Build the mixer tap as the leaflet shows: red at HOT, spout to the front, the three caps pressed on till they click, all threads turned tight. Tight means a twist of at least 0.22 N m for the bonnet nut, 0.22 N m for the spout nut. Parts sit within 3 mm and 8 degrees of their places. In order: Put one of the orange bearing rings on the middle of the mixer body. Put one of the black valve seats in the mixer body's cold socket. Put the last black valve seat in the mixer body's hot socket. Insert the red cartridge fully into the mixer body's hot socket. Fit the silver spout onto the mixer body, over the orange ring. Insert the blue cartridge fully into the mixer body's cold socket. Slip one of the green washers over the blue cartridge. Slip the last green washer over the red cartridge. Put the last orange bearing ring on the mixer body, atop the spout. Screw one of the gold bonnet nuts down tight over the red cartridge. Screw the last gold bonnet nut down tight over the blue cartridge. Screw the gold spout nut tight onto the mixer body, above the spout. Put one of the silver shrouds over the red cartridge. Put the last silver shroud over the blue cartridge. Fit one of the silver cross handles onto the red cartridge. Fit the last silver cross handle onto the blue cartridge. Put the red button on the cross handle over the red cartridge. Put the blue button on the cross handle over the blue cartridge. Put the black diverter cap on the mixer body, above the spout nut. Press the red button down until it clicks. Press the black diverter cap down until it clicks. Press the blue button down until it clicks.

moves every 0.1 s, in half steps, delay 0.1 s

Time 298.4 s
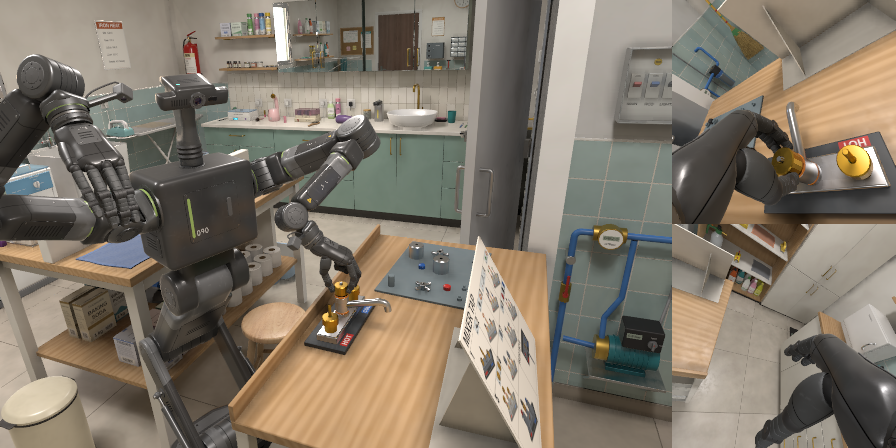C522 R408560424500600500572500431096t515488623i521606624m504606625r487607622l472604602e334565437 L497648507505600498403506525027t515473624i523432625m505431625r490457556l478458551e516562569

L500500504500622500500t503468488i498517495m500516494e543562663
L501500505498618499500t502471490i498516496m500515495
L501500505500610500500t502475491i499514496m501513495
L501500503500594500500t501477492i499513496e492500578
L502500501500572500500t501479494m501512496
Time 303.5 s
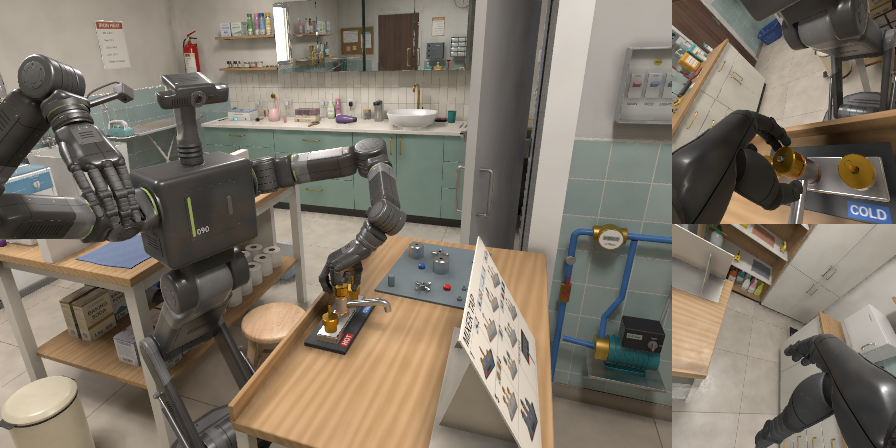C522 R409561424500600500572500431096t515488623i521606624m504606625r487607622l472604602e334565437 L498648507495600500595505530046t515484624i523423625m506422625r490460566l479460559e523581585

L497496505497386501500e492486606
L497498505498392499500
L496498502498410499500
L496496500498432499500
L497498498500448500500e485448503
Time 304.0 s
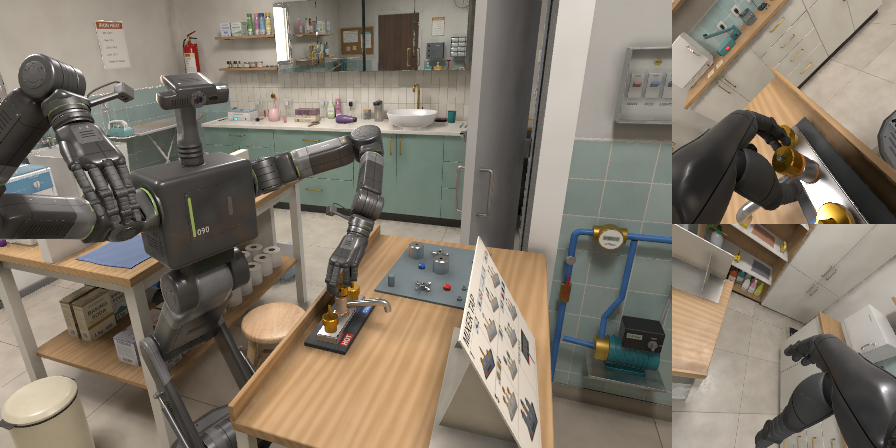C522 R409560425500600500572500431096t515488623i521606624m504606625r487607622l472604602e334565437 L498648508498600495541505591046t515484624i523423625m506422625r490460566l479460559e521574602

L498498499500454500500
L499498502500456500500
L498498503500456500500e485454489
L496500502501454503500e497494501
L497500501499452502500e511536513
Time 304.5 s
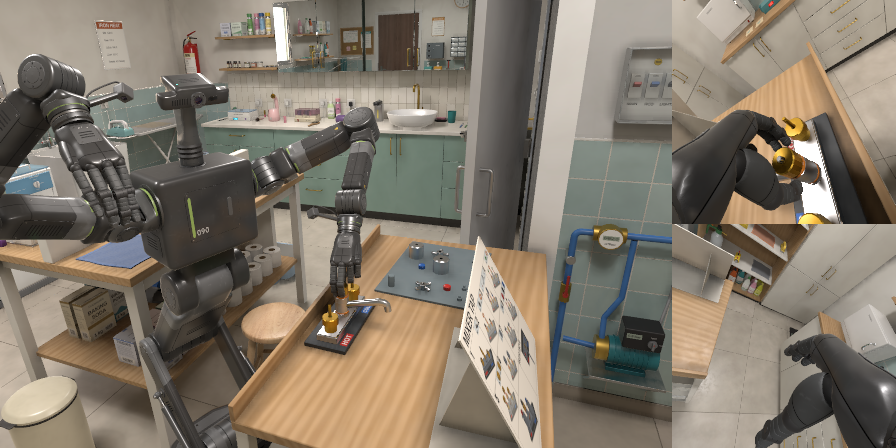C522 R408560424500600500572500431096t515488623i521606624m504606625r487607622l472604602e334565437 L497648508499600495510505599046t515484624i523423625m506422625r490460566l479460559e517563601

L500500500500450500500e517554514
L503496499498450499500e517560510
L503498499500442500500e519564495
L501498498500420500500
L501498498500398500500
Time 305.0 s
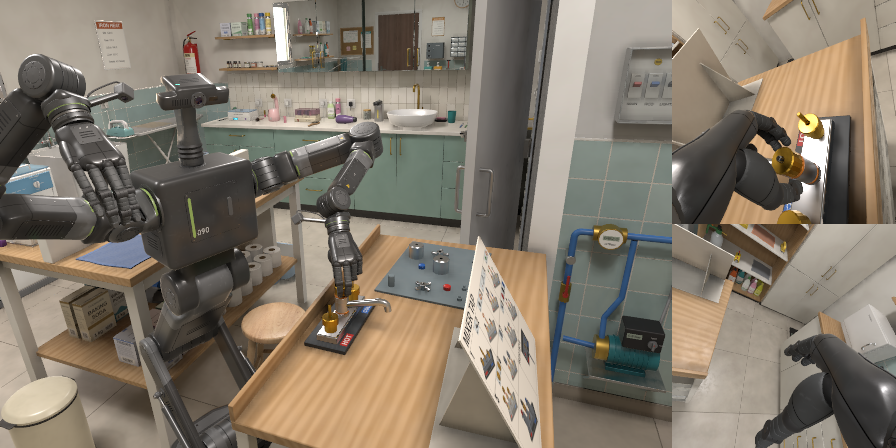C522 R409560425500600500572500431096t515488623i521606624m504606625r487607622l472604602e334565437 L497648508501600496464504593046t515484624i523423625m506422625r490460566l479460559e521576601

L499498497499384497500
L498498496499380497500
L498500496501378498500e482486342
L499500497500378500500
L501500498503378499500e459476366
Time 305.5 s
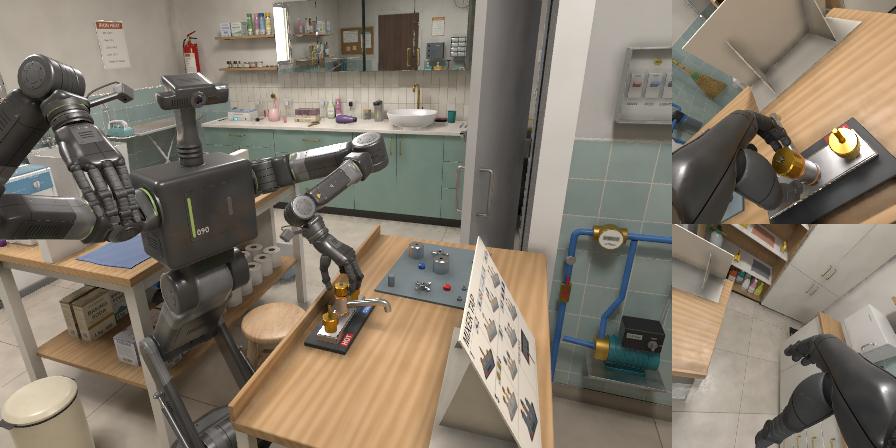C522 R408560424500600500572500431096t515488623i521606624m504606625r487607622l472604602e334565437 L497648507505600498401505515046t515484624i523423625m506422625r490460566l479460559e520576570

L500498500503382499500e452460387
L501498503503398499500e448446410
L501496503501418498500e460460440
L501498503500452500500
L502498504500480500500
